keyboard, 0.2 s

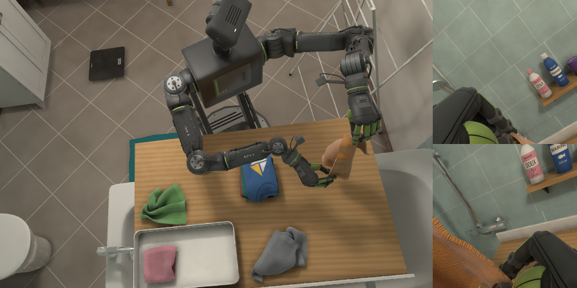R 282 1201 345, 90 43 1, 4 -5 -100, 0, tips 16 37 125, 22 51 126, 8 50 126, -13 47 122, -28 49 109. L 318 980 396, 6 84 -54, -11 54 83, 0, tips 17 -42 124, 22 -52 126, 3 -45 125, -13 -47 122, -27 -49 109. Base. Camera 2248, -10 92 38, 99 11 0

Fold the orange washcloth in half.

R> a14 r3 w2 k2 j3 L> d5 f4 w2 i1 e2 j1
